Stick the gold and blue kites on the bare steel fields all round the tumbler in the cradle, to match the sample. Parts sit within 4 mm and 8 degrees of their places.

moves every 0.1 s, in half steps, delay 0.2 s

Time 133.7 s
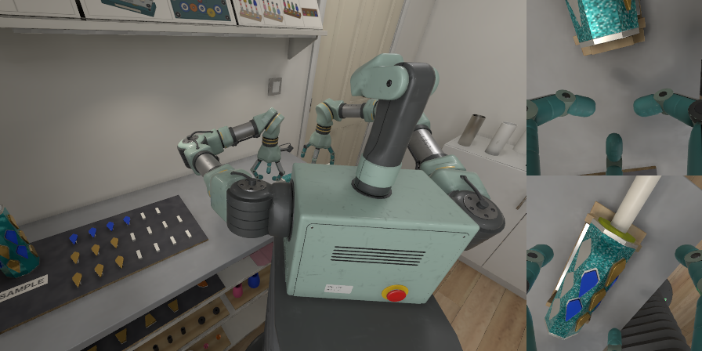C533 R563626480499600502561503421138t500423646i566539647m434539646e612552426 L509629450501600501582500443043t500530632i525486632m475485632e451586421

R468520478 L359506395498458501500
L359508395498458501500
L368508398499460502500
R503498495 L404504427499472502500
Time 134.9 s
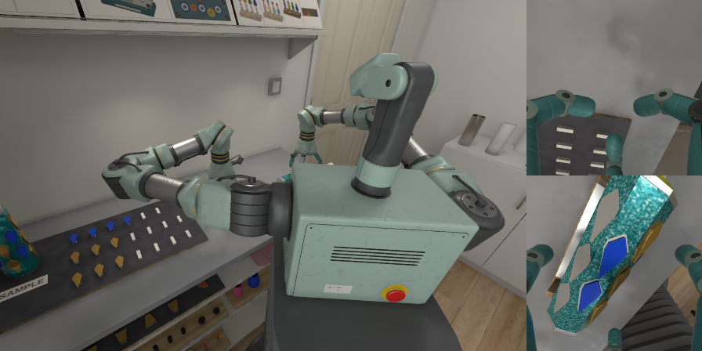C533 R552632474504600495561493421138t500423646i566539647m434539646e598556427 L470631422500600500598500479043t500530632i525486632m475485632e416587381

hold
hold
hold
hold
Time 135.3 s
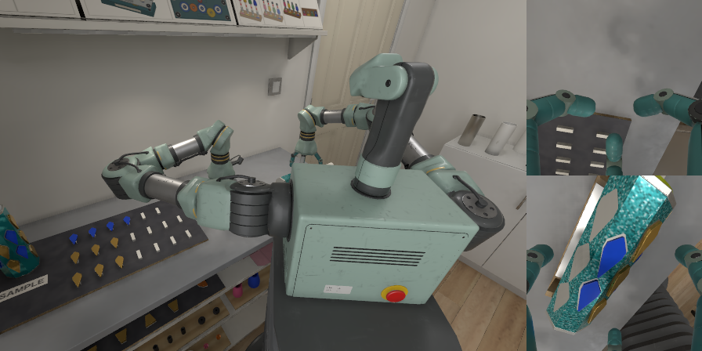C533 R552632474504600495561493421138t500423646i566539647m434539646e598556427 L470631422500600500598500479043t500530632i525486632m475485632e416587381

R502542499t500504500i497498500m504497500 L458502465500486500500
R502580501t500512500i490494500m511493500 L413508435500474500500
R502580499t500512500 L373514407500462500500
R499546498t500509500i491494500m510494500 L362514396500460500500
Rt500505500i491494500m510494500 L359516395500458500500
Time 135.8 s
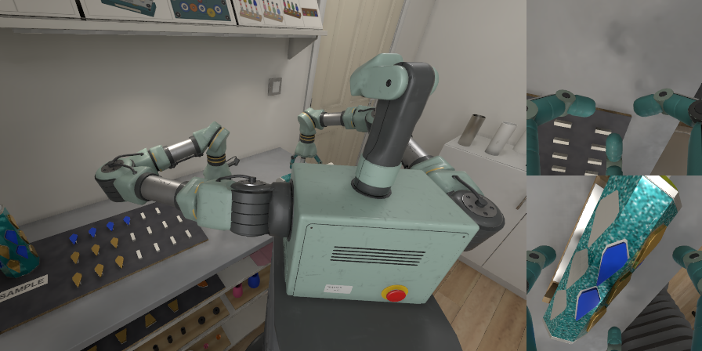C533 R553637474504600494561493421128t500428647i562537647m438536647e598560428 L465632418500600500599500484043t500530632i525486632m475485632e413585373

R503504497t500504500i491494500m511494500 L361518394500458500500
R506500498t500505500i491495500m510494500 L362520398500458500500
Rt500507500i502501500m498501500 L360524398502458501500e528418358
Rt500499500i498499500m501498500 L360530398502458501500e532442377
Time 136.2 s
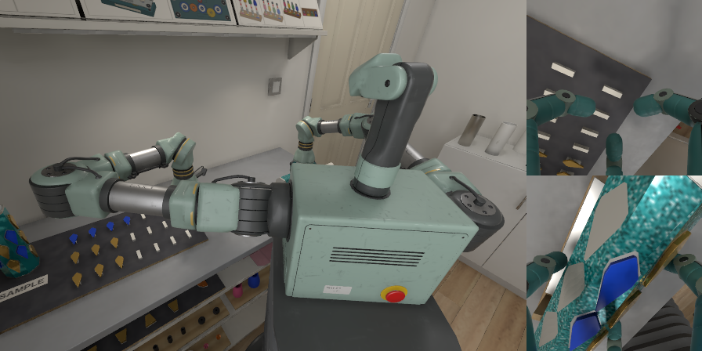C533 R552643474504600495561493421103t500438647i551530647m451529646e597564429 L443636402500600499600500507043t500530632i525486632m475485632e407568342

Rt500502501i494495500m506495500 L360536396501458502500e531462394
Rt500505501i488491499m512491499 L362544398500460500500
Rt500507501i491492500 L370554402500460500500
Rt500513500i489491499m513490499 L389566417501462502500
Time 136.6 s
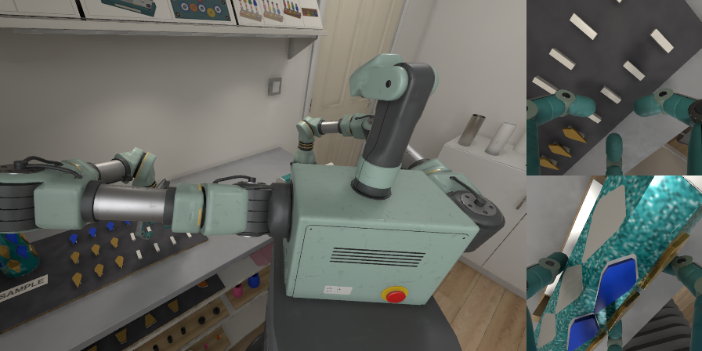C533 R553643475504600495561493421099t500439647i549529647m453528647e598564429 L420641386500600500595500530043t500530632i525486632m475485632e412557320

Rt500515499 L416572436501468502500
Ri491491499m509490499 L448556461499478502500
Rt500512500i492490499m508489499
Rt500512500i492489499m508488499 L493510492
